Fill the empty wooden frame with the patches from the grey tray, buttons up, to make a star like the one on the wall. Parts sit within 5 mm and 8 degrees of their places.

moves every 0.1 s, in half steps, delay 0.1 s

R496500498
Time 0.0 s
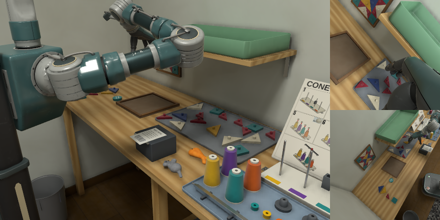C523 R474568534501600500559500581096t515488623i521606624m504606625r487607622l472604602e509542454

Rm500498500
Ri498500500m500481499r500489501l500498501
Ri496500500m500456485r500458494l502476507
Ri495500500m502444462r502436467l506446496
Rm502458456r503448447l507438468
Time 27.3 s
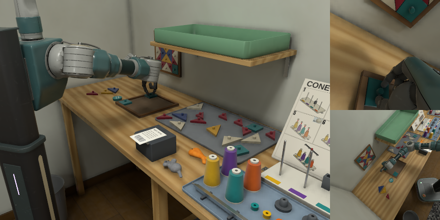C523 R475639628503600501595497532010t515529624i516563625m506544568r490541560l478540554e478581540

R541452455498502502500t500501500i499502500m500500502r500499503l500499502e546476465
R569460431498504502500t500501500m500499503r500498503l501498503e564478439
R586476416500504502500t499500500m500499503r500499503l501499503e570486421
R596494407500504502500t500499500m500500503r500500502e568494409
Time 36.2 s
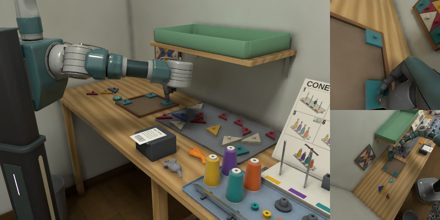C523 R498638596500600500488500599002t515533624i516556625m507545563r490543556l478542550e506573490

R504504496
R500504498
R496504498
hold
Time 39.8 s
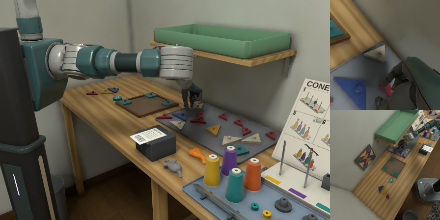C523 R524630550500600501558499581012t516528624i515566626m506543574r490540566l479539559e502552447

R558500384500554502500e475480454
R558502382498554502500
R560500383498554500500
R558500384498554500500
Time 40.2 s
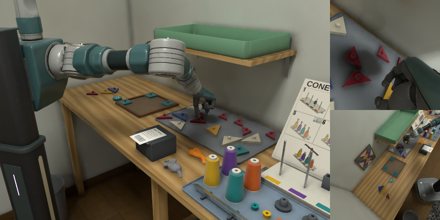C523 R538629523500600501587500550012t516528624i515566626m506543574r490540566l479539559e495546435

R558500384500552500500
R558502382500552500500
R558504384500552498500
R556508388500552500500
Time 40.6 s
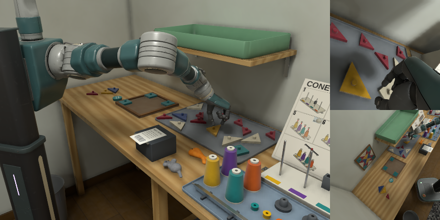C523 R550629500500600501599500515012t516528624i515566626m506543574r490540566l479539559e489541428

R551510400500546500500
R542510415500540500500e511514509
R529510436498530500500e513516511
R521508454498522500500
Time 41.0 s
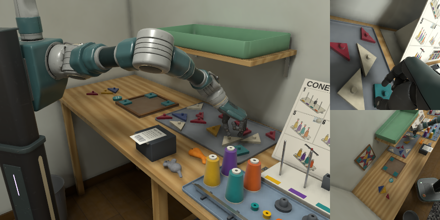C523 R560631482500600501599500486012t516528624i515566626m506543574r490540566l479539559e487540426

R512506473500512500500
R503502488
hold
hold
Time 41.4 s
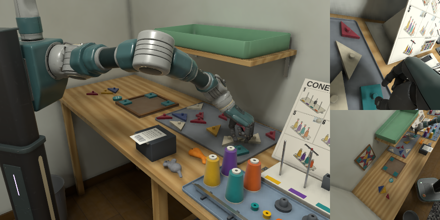C523 R564632473499600501596501472012t516528624i515566626m506543574r490540566l479539559e487541426

hold
R494516498
R492530497
R494536498
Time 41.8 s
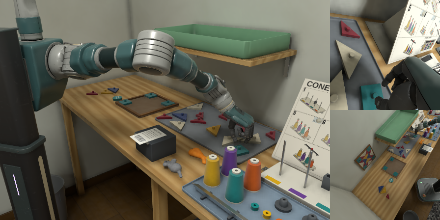C523 R564634473500600500596501472012t516528624i515566626m506543574r490540566l479539559e487541426

R496532498
R496524498
R496516498
hold
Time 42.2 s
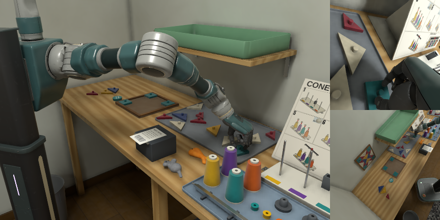C523 R564640473500600500596500472012t516528624i515565625m506543574r490540566l479539559e489543428

Rt499500500
hold
R496506498
hold
Rt499505500i500495500
hold
R496506498498500500500i501494500
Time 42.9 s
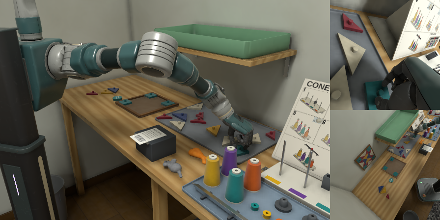C523 R564640473500600501596500472012t515528624i515565625m506543574r490540566l479539559e489543428

Rt500501500i501493500
Ri501493500
Ri501493500
Ri501491499
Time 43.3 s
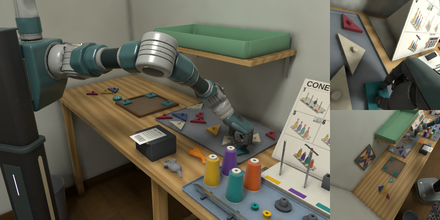C523 R564639473500600500596500472007t515530625i516560626m506544574r490540566l479539559e490543428

Rt501505499i501494498
Rt501510497i502491496m500500498r500501498l500501499
Rt501511497i502492496m500500497r500500497l501500497
R494498500i501492496m500500497r500500497
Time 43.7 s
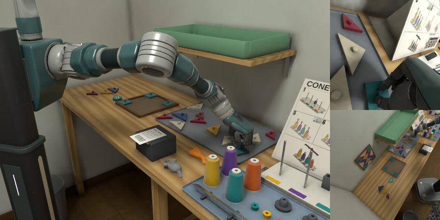C523 R564639473500600500596500472003t515531624i516554626m506544574r490540566l479539559e490543428

R490480503t500511498i501490497m500500497r500500497l501500497
R479458514m500500497r500500497l500500497
R460440531500498500500
R438448557500496500500m500500497r500500497l500500498
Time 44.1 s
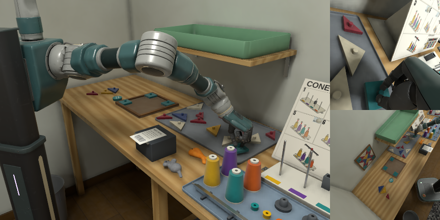C523 R563636474500600500596500472002t515532625i516555626m506544570r490540562l479539555e488542427

R419470578500494500500t502510497m500500497l500501498
R408490591500492500500e526522526
R404500593500492500500m500500497r500501498l500501498e532530532
R402500593502492500500
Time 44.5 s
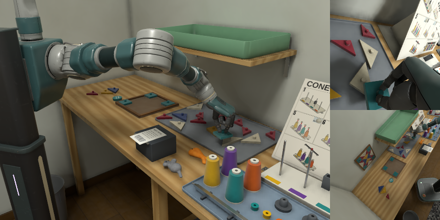C523 R549629488500600499597500476002t515532625i516555626m506544566r491540559l479540553e488541426

R402502593502494502500
R402502593500494502500m500501498r499501499l500501499
R405502595500492500500
R402502593500492500500t500507498i501492497m500501499r499502499l500501500
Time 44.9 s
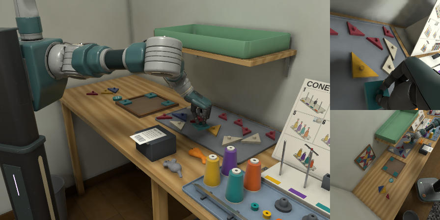C523 R530629507500600500598500480002t515532625i516555626m506544564r490541557l479540551e494546434

R402500593500492502500t500505499i501494498m500500502r500501501l500500501
R402500593500494502500m500499503r500500502l501500502
R402502593500494500500t501506499m500499503r500499503l501499503
R402502593500494500500m500499503
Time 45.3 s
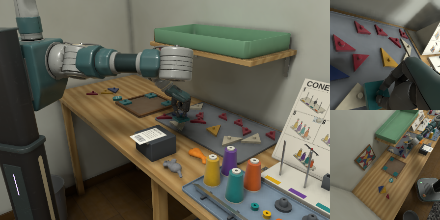C523 R511628526500600500599500486003t515532625i516555626m506544565r490542558l478541552e503555451

R402502593500492502500
R402500593500492502500e505554630
R402502593500492500500e496544635
R404504593500492500500
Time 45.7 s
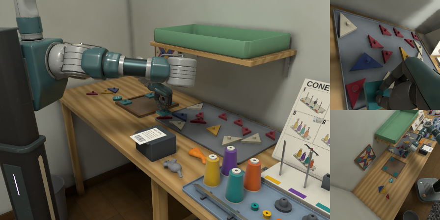C523 R495629543500600500600500490002t515532625i516555626m506543568r490541560l479540554e508567477

R406508591500494500500
R414510580500494502500e468520613
R425512568500494502500e471496594
R443510550e479476570
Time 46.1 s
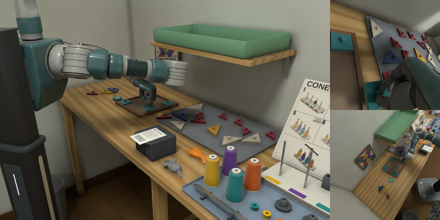C523 R477629562500600500600500495002t515532625i516555626m506543568r490541560l479540554e503575504

R460508535e484476549
R475506520502498500500e490482527
hold
hold
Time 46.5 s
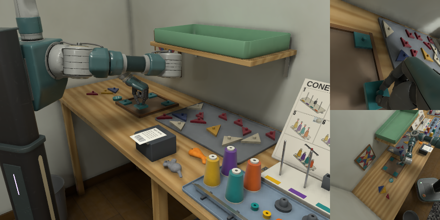C523 R466631572500600500600500497002t515532625i516555626m506543568r490541560l479540554e498570516

hold
R496500498
hold
R502506498498500502500
R508514497496500502500
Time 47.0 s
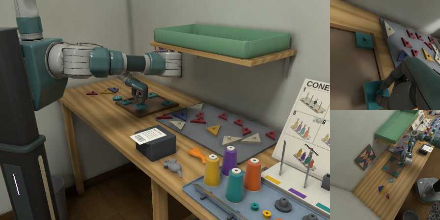C523 R466632572500600501600500498002t515532625i516555626m506543568r490541560l479540554e498570517

R508518497
R502520498
R496520498
R496518498
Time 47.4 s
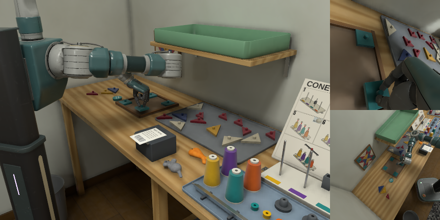C523 R468634572499600499600501498002t515532625i516555626m506543568r490541560l479540554e499571516

R496514498
R498510496
R495506492
R495502488
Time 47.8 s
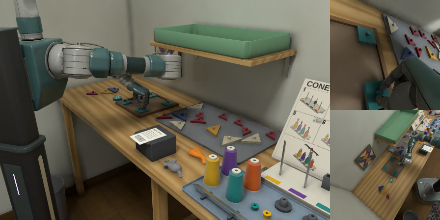C523 R467638572499600499600501498002t515532625i516555626m506543568r490541560l479540554e498573516

R495504490
R496506494
hold
hold
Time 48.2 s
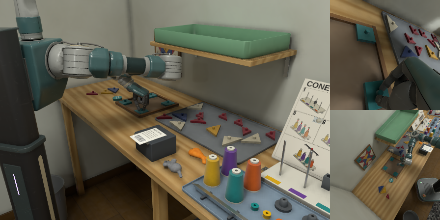C523 R467638570499600499600501498002t515532625i516555626m506543568r490541560l479540554e499573515

Rt501505499i501496499
Rt500502500i500499500
Rt500499500i500501500
Rt500499500i500502500
Rt500498500i500502500
Rt500497500i499503500
Rt500494500i499508500m500500501r500500501l500500501
Rt500494499i498514499m500500502r500499503l500499502
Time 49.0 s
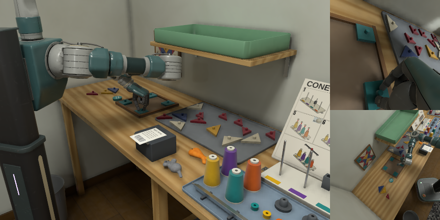C523 R467639570499600499600501498005t515529625i516556626m506544568r490541560l479540554e499573515

R498502498t500495499i498514499m500500505r500499504l500498503
Ri499512499r500499504
R498498498t500501500r500500502l500500502
R500484496t500503500m500500502r500500502l501501502
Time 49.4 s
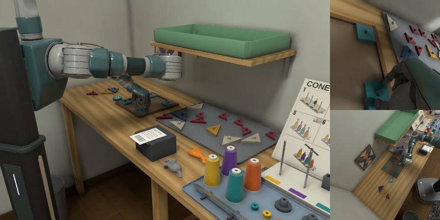C523 R467639570499600499600501498018t515523624i515569624m506543572r490540564l478538557e499573515

R505466492500496500500t501507499i501495500m500500501r500500501
R524452472502488500500t500510498i501490499m500500497r500500497l501501498
R547452451502480498500t500501500i500501501m500500501r500500501l500500501
R573466429502472498500i499499501
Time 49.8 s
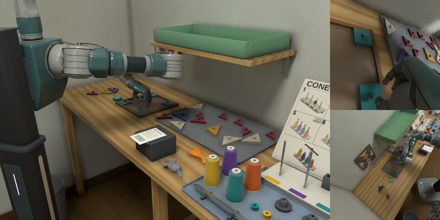C523 R469633568499600499600501501011t516529623i516568624m506543573r490540565l479539558e501571511

R588484417500466498500t500497501i500502501m500500502r500500502
R596496409500462498500t501504499i501494499m500500499r500500499l500500499
R594500409500460498500t500500501i500497500m500501500r500500501l501500500
R592504411500462498500t500502500i500497500r500500499
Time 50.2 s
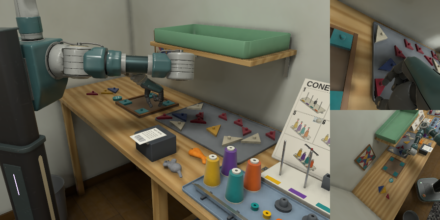C523 R486629553500600500597500523011t515529624i516567625m506543574r490540566l479539559e508564480

R588508415500466498500t499497501i499501501m500500501r500500501l500500501
R577510428500470498500
R562510441502476500500t500498500e461482403
R543510459502482500500i500499500
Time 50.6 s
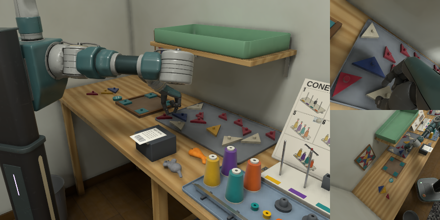C523 R504630536500600499589500546011t515529624i515566626m507543574r490540566l479539560e502556447

R526508472500488500500
R511504485
hold
hold
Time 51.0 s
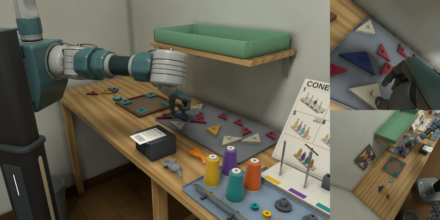C523 R511632530500600500584500554012t515528624i515566626m507543574r490540566l478539560e497554437

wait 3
R496502500
hold
R498502500
hold
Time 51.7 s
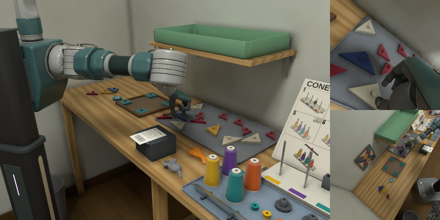C523 R511632530500600500584500554012t515528624i515566626m507543574r490540566l478539560e497554437

hold
hold
R498512502
R500524504
R500532502
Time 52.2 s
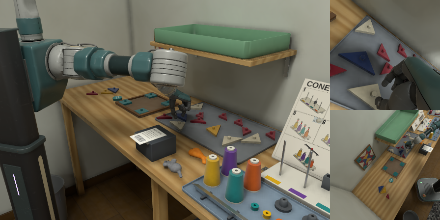C523 R511632531500600500584500554012t515528624i515566626m507543574r490540566l478539560e497554438

R498530500
R496524498
R496516498
hold
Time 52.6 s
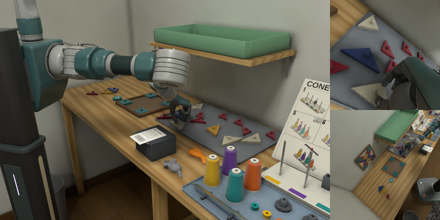C523 R511638531500600500584500554012t515528624i515566626m507543574r490540566l478539560e499555440

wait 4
R498500498
hold
R498500498
hold
hold
Rt500505500i500494500
hold
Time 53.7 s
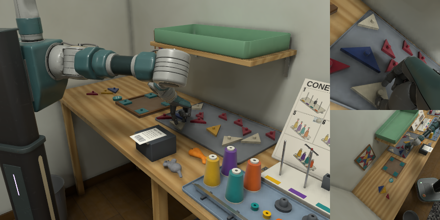C523 R512639531500600500584500554011t515528624i515565626m507543574r490540566l478539560e499555441

Ri501493500
Rt500504500i501493500
Rt500504500i501494500
Rt500502500
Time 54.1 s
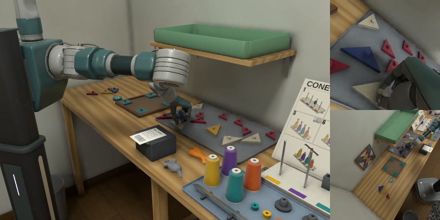C523 R512639531500600500584500554003t515533624i516558626m507543574r490540566l478539560e499555441

Rt500504499i501494498r500500499
Rt501508497i502490496m500500497r500500497l501500497
R496490500t501509497
R492472503t501511497i501490497m500500497r500500497
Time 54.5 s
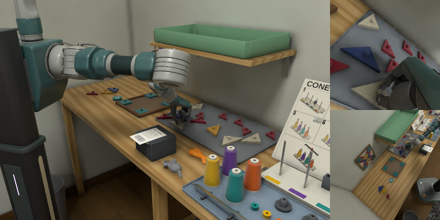C523 R512639531500600500584500554001t515533624i517556626m507543573r490540565l479539558e499555441

R477454518m500500497r500500497l501500497
R455444541m500500497r500500497
R431454567500502500500t501509497m500500497r500500497
R410474589500504500500m500500497r500500497l500500498
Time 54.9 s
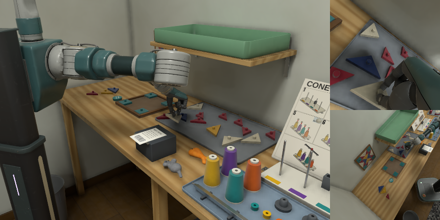C523 R506630536500600500584500554001t515534624i516556626m507543569r490540561l479539555e500555442

R399492600
R397500602500504500500m500500497r500501497l500501498e532528662
R397500600e516520663
R397498600500504500500
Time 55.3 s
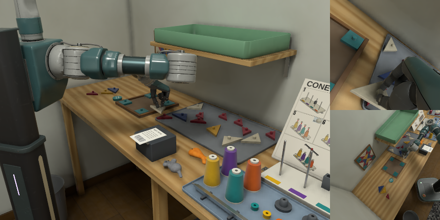C523 R488628556500600500586500551001t515534624i516556626m507544566r491540558l479540553e507562468

R395504598m500501498r499501499l500501499
R399508598500502502500
R406510589502502502500e461520627
R421512574502502500500t502510498m500501499r500502499l500501499
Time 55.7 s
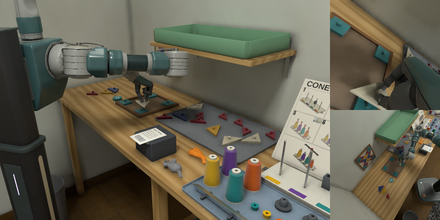C523 R468629576500600500587500550001t515534624i516556626m507545564r490541557l479541552e505566502

R438510555500502500500
R457510537500502500500
R476506522
R489504509
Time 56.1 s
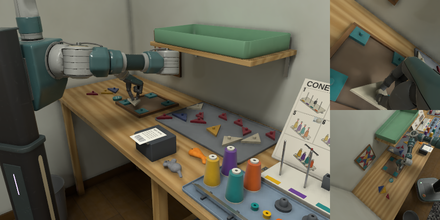C523 R458630586500600500588500548002t515534625i516556626m507545563r490543556l478542551e497569520

R496500500
hold
hold
R500512500500508500500
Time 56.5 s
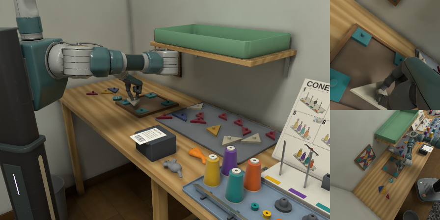C523 R457631587500600500588500548002t515534625i516556626m507546563r490543556l478542551e496570521

R502522500500514500500
R502528500500512500500
R498526500
R496522498
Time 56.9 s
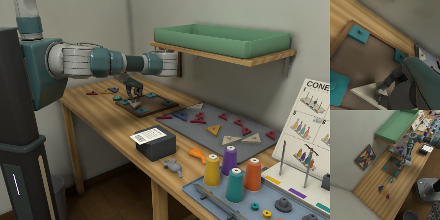C523 R458634588500600500591500542002t515534625i516556626m507546563r490543556l478542551e495572522

R496516496500498500500
R490508495500486500500e507494489
R479504493500472500500
R475500494500468498500
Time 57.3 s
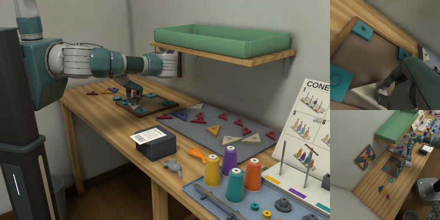C523 R457638587500600500588500548002t515534625i516556626m507546563r490543556l478542551e495573522

R479500493500472500500
R488504495500482500500
R494506496
R496506498
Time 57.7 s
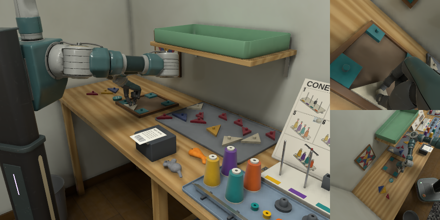C523 R454638586500600500579500561002t515534625i516556626m507546563r490543556l478542551e496572520

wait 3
Rt501505499i501495499
Rt500501500i500499500
Rt500499500i500501500
Rt500498500i500501500
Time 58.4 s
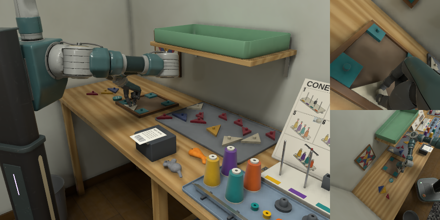C523 R454638586500600500579500561003t515533625i516557627m507545563r490543556l478542551e496572520

Rt500498500i500502500
Rt500497500i499503500
Rt500493500i499510499m500498503r500499504l500499503
Rt500496500i499508499m500499504
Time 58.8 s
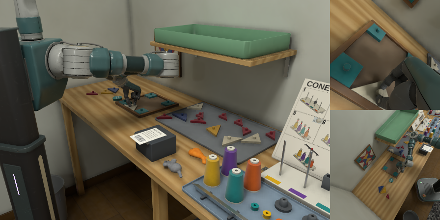C523 R454639586500600500579500561007t515530625i515559627m507545563r490543556l478542551e496572520

Rt500499499m500499507r500498507l501498506
Rm500500504l500499503
Rr500501503l500500503
Ri500499500m500500502r500500502l500500502
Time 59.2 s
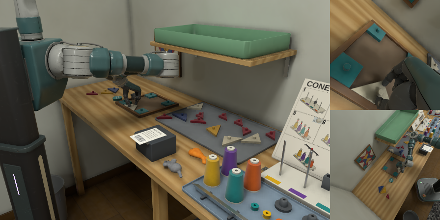C523 R454639586500600500579500561012t515528624i515567626m507544569r490541563l478540556e496572520

R498492498r500500502
R502476498r500499502
R520460497m499500502l500500501
R548452495
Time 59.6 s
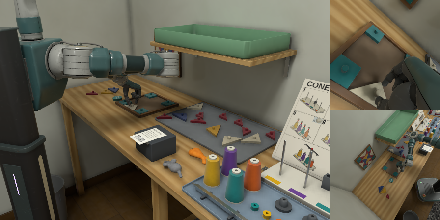C523 R454636586500600500579500561012t515528624i515566626m507544571r490541565l478540558e497571520

R582458494500498500500m500500502e539464427
R608474492500496500500m500500502l501499501
R624490489500496500500m500500502
R628498489500496500500
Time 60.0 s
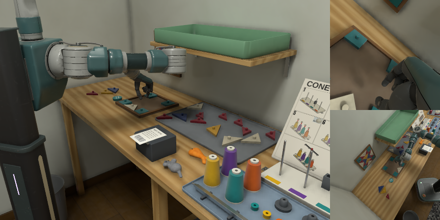C523 R469629585500600500578500563012t515528624i515566626m506543573r490541566l478540559e503565508

R628502489500496498500
R626508491502496498500
R626510491502496498500e508492447
R626510489
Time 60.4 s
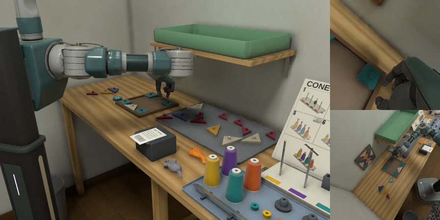C523 R498630584500600500576500565012t515528624i515566626m506543574r490540566l479539560e507564491

R624504489500496500500
R620504489500496500500
R608500490
R590500492502498498500
